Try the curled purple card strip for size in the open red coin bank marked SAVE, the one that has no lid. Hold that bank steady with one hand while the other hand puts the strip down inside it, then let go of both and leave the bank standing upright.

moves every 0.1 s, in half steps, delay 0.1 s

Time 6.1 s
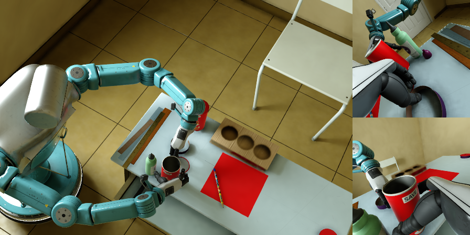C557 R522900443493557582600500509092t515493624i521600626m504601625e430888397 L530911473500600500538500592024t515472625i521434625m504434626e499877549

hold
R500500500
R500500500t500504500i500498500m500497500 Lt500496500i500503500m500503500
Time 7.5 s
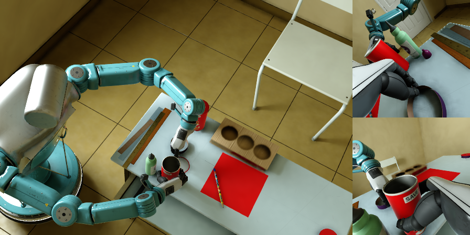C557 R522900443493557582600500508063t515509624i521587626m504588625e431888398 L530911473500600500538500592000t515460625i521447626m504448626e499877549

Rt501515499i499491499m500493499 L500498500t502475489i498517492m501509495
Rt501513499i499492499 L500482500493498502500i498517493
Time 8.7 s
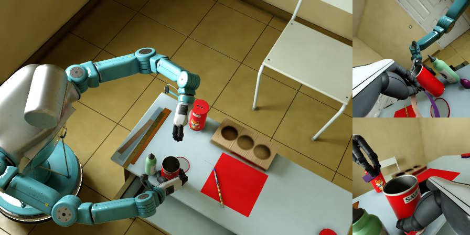C557 R522900443493557582600500508064t515508624i521587625m504587625e431888398 L529876470502591459515540590000t515455623i524449625m505451624e496873561

Rt500509500i500495500 L493442457467482502500i498516493
Rt500510500i500494500 L493448452467482502500
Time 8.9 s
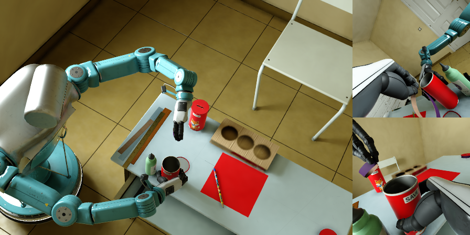C557 R522900443493557582600500508064t515508625i521587626m504588625e431888398 L528868465504586449509551586000t514456624i522448625m505451624e495873561

Rt501515499i499491500m501493500 L491454445468482500500
Rt501516499m501493499 L490462438468480500500
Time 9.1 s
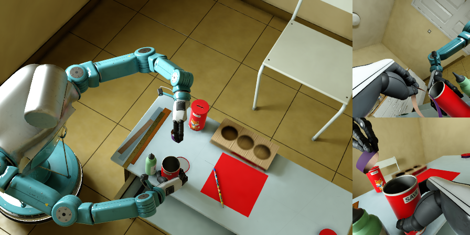C557 R522900443493557582600500508064t515508625i521587626m504588625e431888398 L528862460507579440503560580000t515456624i524449625m505452624e495873561

L489470435469482503500i494514494e504498491
Rt501515499m500494499 L490486438471484504500
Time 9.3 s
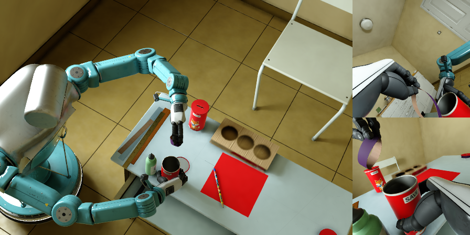C557 R522900443493557582600500508064t515508625i521587626m504587626e431888398 L527857453511572431497569572000t515456624i525450625m505451624e496874560

L492500443474484501500i496514493
L492514454478488500500i500516492
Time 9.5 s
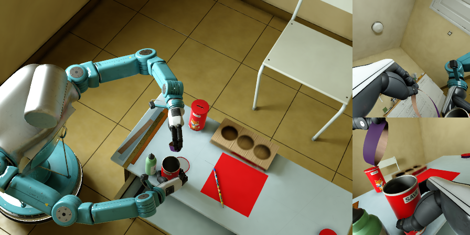C557 R522900443493557582600500508064t515508625i521587626m504587625e431888398 L526855446514564425491576564000t513456624i519448626m505452624e496873559

L492518467483492500500
L496514483489496500500i497516493
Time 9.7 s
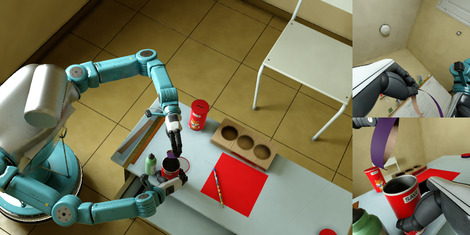C557 R522900443493557582600500508064t516508625i521587626m504587625e431888398 L525856441518558421488581557000t514457624i523448626m505451624e497873558

Rt500514499i500492499 Li495514494
hold
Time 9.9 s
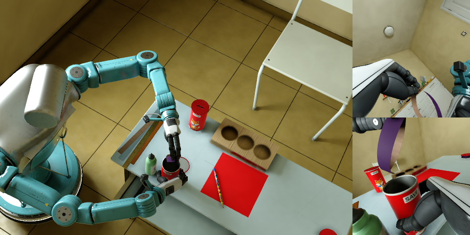C557 R522900443493557582600500508064t516508625i521587626m504587625e431888398 L524857439519555418487584553000t515456624i525450625m505451624e497875557

Ri500493500
Rt500512499i500494500m500495499 L500502500
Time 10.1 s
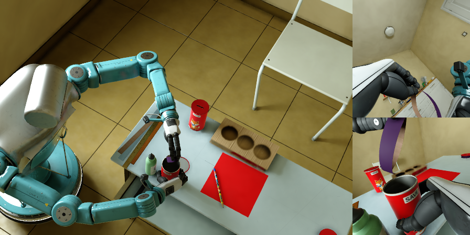C557 R522900443493557582600500508064t515508625i521586625m504587625e431888398 L524857439519554418487584553000t515456624i525450625m505451624e497875557

Rt500511499i500495500 L500516504492498499500
Rt500510500m500496500 L498534510484498496500
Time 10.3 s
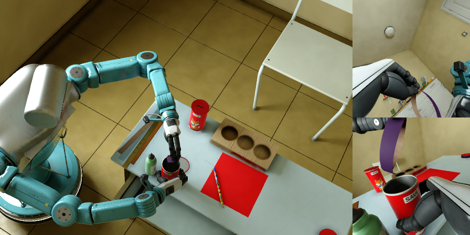C557 R522900443493557582600500508064t515508624i521587625m504588625e431888398 L524858439520554418487584552000t515456624i525450625m505451624e497877557

Rt500509500 L496546516484500496500
Rt500508500i500496500 L494548515490500498500
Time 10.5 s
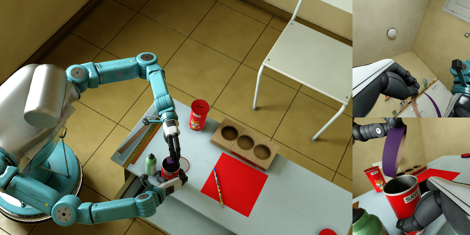C557 R522900443493557582600500508064t515508624i521587625m504587625e431888398 L524861440521549416488587548000t514456624i525450625m505451624e496880558

L495548513498500499500
Rt500510500i500495501 L498546512506500502500
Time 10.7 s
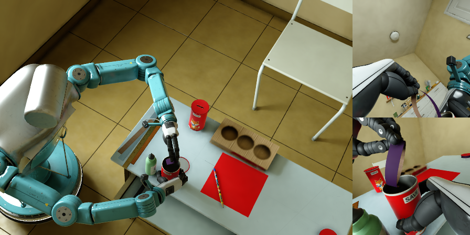C557 R522900443493557582600500508065t515508624i521587625m504588625e431888398 L523866441521546414489589544000t515456624i524450625m505451624e494886560

L497538507516500504500
Ri500494500 L497530503525500508500
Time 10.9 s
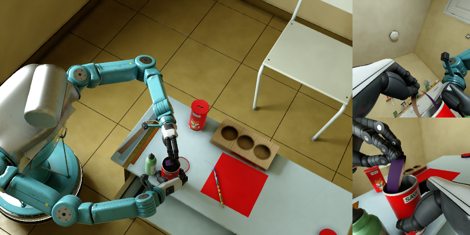C557 R522900443493557582600500508065t515508624i521587625m504588625e431888398 L523871443521547414488588546000t515456624i524450625m505451624e493887562

Rt500513499i499492499m500494499 L500520500529500507500e507434505
Rt501517498i499489499m500493499 L501516498531500508500
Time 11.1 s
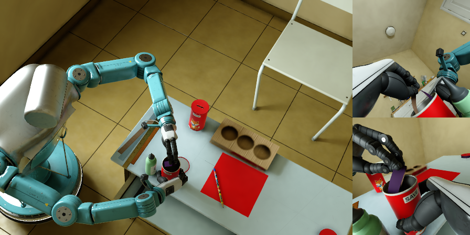C557 R522900443493557582600500508064t515508625i521587626m504588625e431888398 L523874443520555419486584553000t514456624i525450625m505451624e494883563

Ri499490500 L501512498533500509500
Rt501515499i500492500 L497512497533500509500
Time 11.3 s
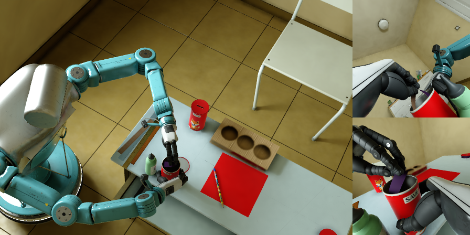C557 R522900443493557582600500508064t515508624i521586625m504587625e431887398 L523877443518564426484577562000t515456624i525450625m505451624e494876563

Rt500511500i500494500m501496500 L498510495531500508500
Rt500509500i500495500 L498508495531500508500
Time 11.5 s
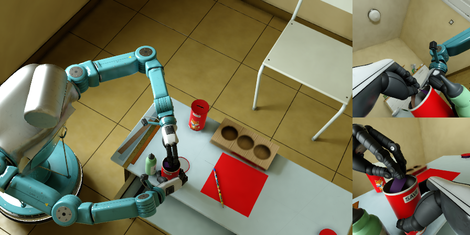C557 R522900443493557582600500508064t516509624i521587625m504587625e431887398 L523878443516573434482568571000t515456624i525450625m505451625e495873561

Rt500507500i500496500m500497500 L498506495531500508500
L497506497531500508500
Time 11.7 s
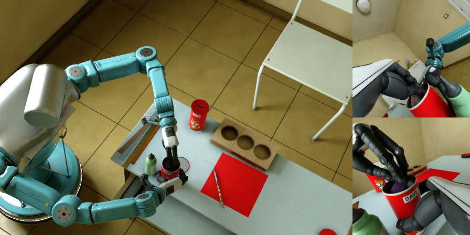C557 R522900443493557582600500508064t515508624i521587625m504587625e431888398 L522880443514581443480559578000t515456624i525450625m505450625e496870558

Rt500509500m500496500 L499506497531500508500
Rt500510500i500495500 L499506497529500509500
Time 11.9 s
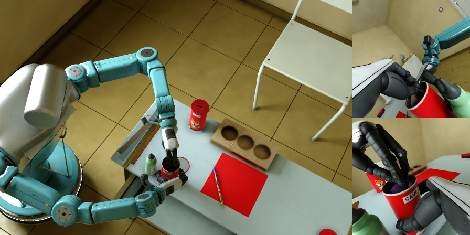C557 R522900443493557582600500508065t515508624i521587625m504588625e431888398 L522881443512587452479549585000t515455624i525450625m505450625e497867555

L499506497525500508500e506472468
Rt500511499 L499504497522500504500
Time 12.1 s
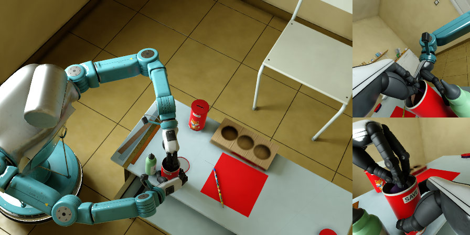C557 R522900443493557582600500508065t515508624i521587625m504588625e431888398 L522881443509592462478539589000t515455623i525450625m505450625e498865551

Ri499494500m500495499 L499502497517500505500
L499502497516500504500
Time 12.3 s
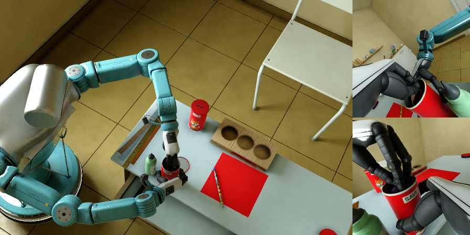C557 R522900443493557582600500508065t515508624i521587625m504588625e431888398 L522882443507595470477531592000t515455623i525450625m505450625e499862548

Rt500510500
Rt500509500i500496500m500497500
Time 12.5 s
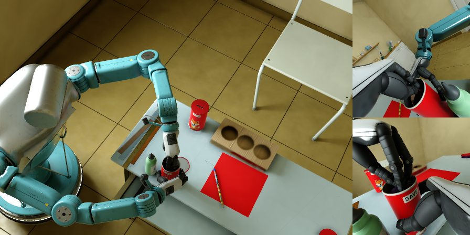C557 R522900443493557582600500508064t516508624i521587625m504587625e431888398 L521882443505597475477525594000t515455623i525449625m505450625e499861546

Rt500508500 Li495514493
Rt500508500i500497500
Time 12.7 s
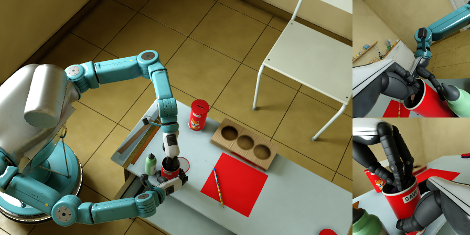C557 R522900443493557582600499508065t516508624i521587625m504587625e431888398 L521882443506597476477524594000t515455623i525449625m505450625e499860545

hold
Ri499496500 Lt503480491
Rt500509500m500496500 Lt502488495i495508496m499503498
Ri500495500 Lt501504499i496496499m499493499
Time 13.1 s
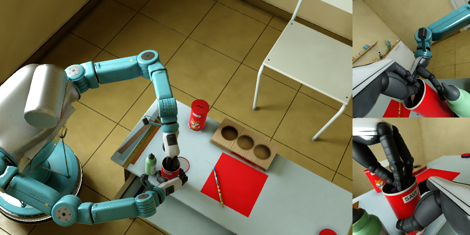C557 R522900443493557582600500508065t516508624i521587625m504588625e431888398 L521882443506597476477524594000t515455623i526450625m505450625e499860545

Ri500495500 Lt500515501i497488500m499488500
Lt501518502i498487500m500487501
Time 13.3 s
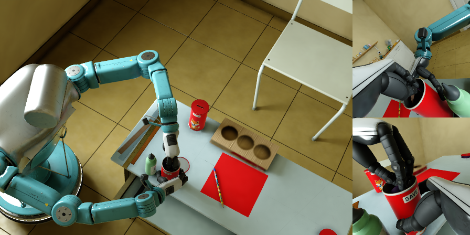C557 R522900443493557582600500508065t516508624i521587625m504588625e431888398 L521882443506597476477524594000t514458623i522444625m504444624e499860545

Lt501516501i498489500m500489501
Lt500506500i499495500m500495500
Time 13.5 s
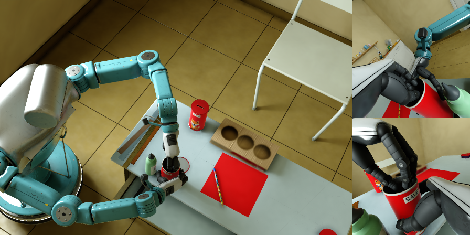C557 R522900443493557582600500508065t516508624i521587625m504588625e431888398 L521882443506597476477524594016t515468624i522438625m504438625e499860545

Lt500501500i500499500m500499500
Li500501500m500501500
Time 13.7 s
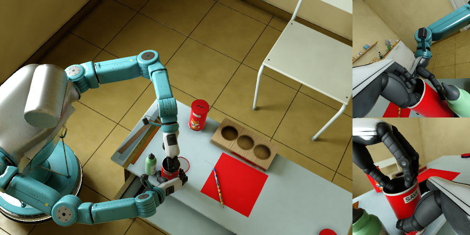C557 R522900443493557582600500508065t516508624i521587625m504588625e431888398 L521882443506597476477524594021t515471624i521435625m504435625e499860545

Lt500499500
Lt500499500
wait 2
Rt500505500i500498500m500498500 L499488502504500501500
Rt501500500i500499500m500499500 L498472506
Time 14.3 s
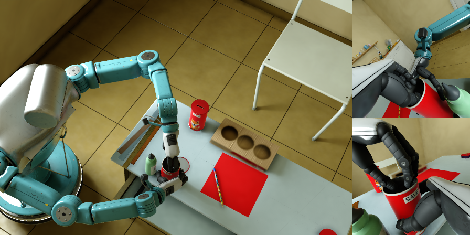C557 R522900443493557582600500508065t516508624i521587625m504588625e431888398 L521882443505597477477524594021t515471624i521435625m504435625e499860545

Rt500499500i500501500m500501500 L496456516504500501500
Rt500498500i500502500m500502500 L493448529
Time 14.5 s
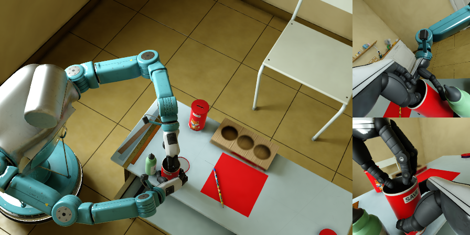C557 R522900443493557582600500508066t516507624i521587625m504588625e431888398 L521880443505597478477523595021t515471624i521435625m504435625e499859544

Rt500498500i500503500m500503500 L488444547498500499500
Rt500497500i500503500m500503500 L484442564494500498500
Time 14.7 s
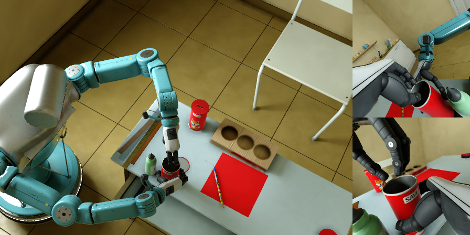C557 R522900443493557582600500508068t516506624i521588625m504589625e431888398 L521874446505598479477522595021t515471624i521435625m504435625e498857546

Rt500491500i500508500m500508500 L481442572494500498500e478486562
R501498498t500488500i500509500m500511500 L480442574494500498500
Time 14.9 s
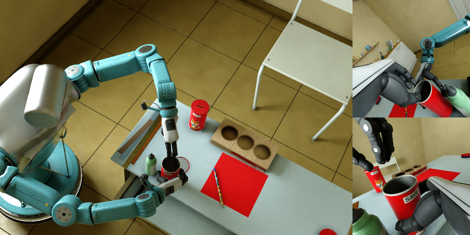C557 R522900443493557582600500508072t516504624i521591625m504591625e431888398 L519866455506597476477525594021t515471624i521435625m504435625e496855555

R499490487500504500500i500508500m500508500 L482446568494500500500
R496480471500510500500t500496500 L485454561494500500500
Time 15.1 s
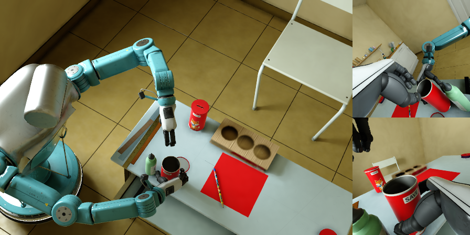C557 R522900443493557582600500508084t516498624i521596626m504597626e431887398 L517862461507596474477526594021t515471624i521435625m504435625e494854558

R494470455500518500500 L486462548496500500500
R492460443500522500500 L490470537496500499500
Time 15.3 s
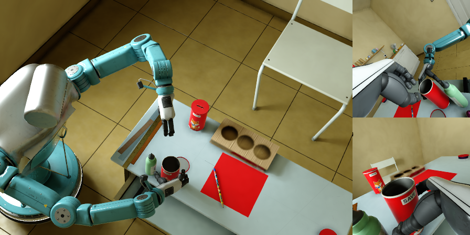C557 R522898440496557582600500505092t516493624i521600625m504600626e429887395 L515857467507596472477529593021t515471624i521435625m504435625e492854563

R484450436500524500500 L495484519
R476442430500528500500 L498494506
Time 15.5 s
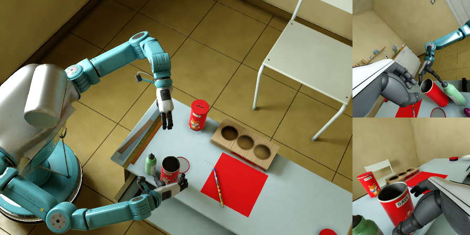C557 R521894434503557582600500497092t516493624i521600625m504600626e426887390 L514853472507595470477531592021t515471624i521435625m504435625e491855566

R470442433500528500500 L500500500
R471448443500524500500e460480444
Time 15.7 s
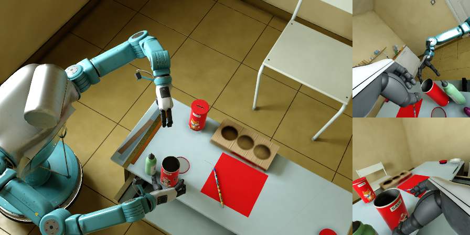C557 R519887427511558581599500486092t516493624i521600625m504600626e422886383 L514852472508595470477531592021t515471624i521435625m504435625e490854566

R476458456500518500500e467480457
R481468465502514501500
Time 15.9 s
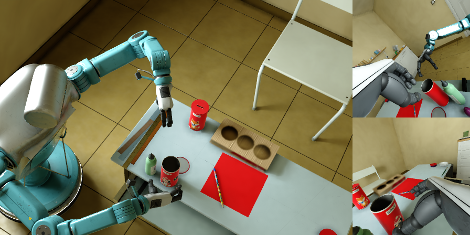C557 R515881420520558579597499475092t516493624i521600625m504600626e415883375 L514853473508595470477531592021t515471624i521435625m504435625e491855566

R489480479
R497492492500502500500
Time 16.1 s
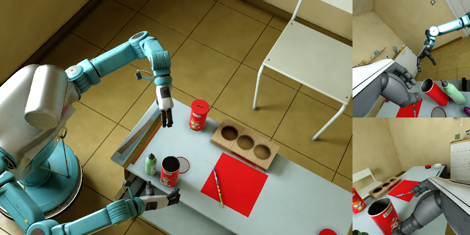C557 R514878417523557579596500472092t516493624i521600625m504600626e414883373 L514852472508595470477531592021t515471624i521435625m504435625e491855566

hold
L500500500
